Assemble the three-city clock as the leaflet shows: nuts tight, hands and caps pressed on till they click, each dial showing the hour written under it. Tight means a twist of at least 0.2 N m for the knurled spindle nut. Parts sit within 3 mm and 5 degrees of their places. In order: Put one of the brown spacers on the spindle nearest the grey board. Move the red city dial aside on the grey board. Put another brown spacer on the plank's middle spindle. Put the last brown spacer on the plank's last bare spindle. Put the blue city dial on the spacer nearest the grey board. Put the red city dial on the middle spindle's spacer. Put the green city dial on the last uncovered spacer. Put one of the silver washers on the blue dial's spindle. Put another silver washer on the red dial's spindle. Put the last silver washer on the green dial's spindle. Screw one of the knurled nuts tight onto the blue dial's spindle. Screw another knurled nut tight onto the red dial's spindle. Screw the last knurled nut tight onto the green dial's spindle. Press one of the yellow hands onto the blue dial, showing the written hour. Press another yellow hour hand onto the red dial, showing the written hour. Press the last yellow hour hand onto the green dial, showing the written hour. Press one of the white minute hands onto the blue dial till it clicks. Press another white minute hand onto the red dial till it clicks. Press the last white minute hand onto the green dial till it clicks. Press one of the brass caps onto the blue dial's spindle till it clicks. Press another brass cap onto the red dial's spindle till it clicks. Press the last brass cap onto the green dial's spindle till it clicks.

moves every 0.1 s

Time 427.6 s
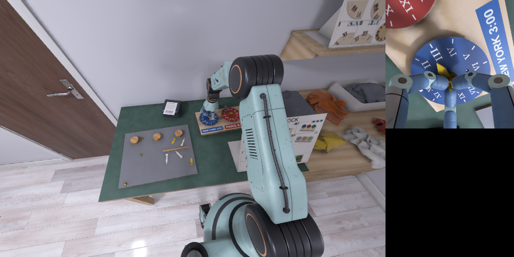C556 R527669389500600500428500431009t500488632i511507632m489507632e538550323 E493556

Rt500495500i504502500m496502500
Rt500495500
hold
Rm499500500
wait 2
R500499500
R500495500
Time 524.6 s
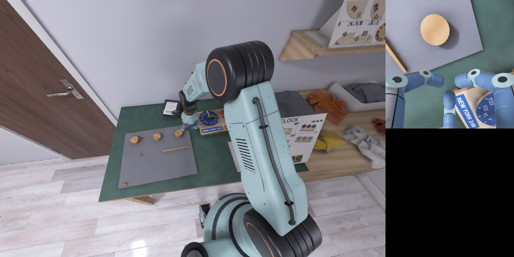C556 R492665362501600500565500576019t500483633i515508632m485509632e522538309 E493556

R447502494500485501500
R446502494500486501500
R446502494500486501500
R446503494500486501500
R446503494500487501500
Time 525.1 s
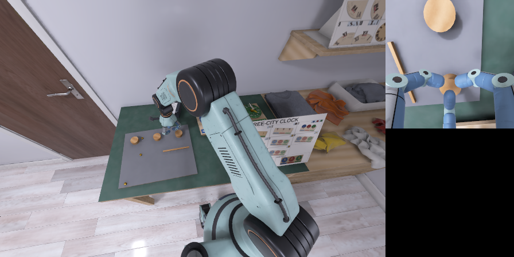C556 R462666359500600500543500590019t500483633i515508632m485509632e506546307 E493556

R446503494500487500500
R446503494500487500500
R446503494500488501500
R445502494500489501500
R447502494500490501500
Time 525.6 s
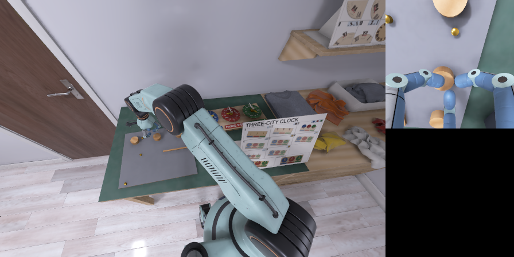C556 R432667356501600499521500598019t500483633i515508632m485509632e491561305 E493556

R453505495501490501500
R461507496501491501500
R477509498500492501500
R491510499500493501500
R498507500500496501500
